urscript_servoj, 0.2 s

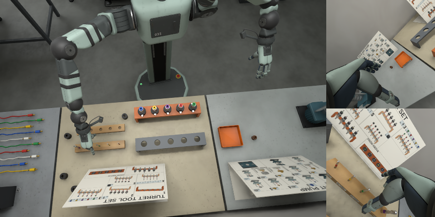R joints 123 46 0 82 2 -1 -38, 553 -484 108, 0 0 -100, 98 -18 0, 59, tips 13 -9 104, 14 89 104, 5 36 66, -8 34 55. L joints 156 -14 -59 124 -56 -11 -15, 430 344 355, 0 0 -100, -100 0 0, 81, tips 13 10 103, 18 -89 104, 3 -89 105, -11 -90 102. Torso joints 760. Base. Camera 785 -162 1087, -33 7 -94, 23 97 0
servoj([2.1544, 0.8098, 0.0027, 1.4320, 0.0350, -0.0223, -0.6694]) # right
rq_move(68) # right
set_thumb([0.013, -0.009, 0.104]) # right
set_index([0.014, 0.089, 0.104]) # right
set_middle([0.005, 0.036, 0.066]) # right
set_ring([-0.008, 0.034, 0.055]) # right
servoj([2.7157, -0.2510, -1.0297, 2.1610, -0.9780, -0.1908, -0.2630]) # left
rq_move(0) # left
set_thumb([0.013, 0.010, 0.103]) # left
set_index([0.018, -0.089, 0.104]) # left
set_middle([0.003, -0.089, 0.105]) # left
set_ring([-0.011, -0.090, 0.102]) # left
set_torso([0.760])
set_base([0.000, 0.000, 0.0000])

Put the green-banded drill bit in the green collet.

rq_move(67) # right
set_thumb([0.013, -0.010, 0.104]) # right
set_index([0.013, 0.089, 0.104]) # right
set_middle([0.005, 0.036, 0.063]) # right
set_base([0.000, 0.000, -0.0001])
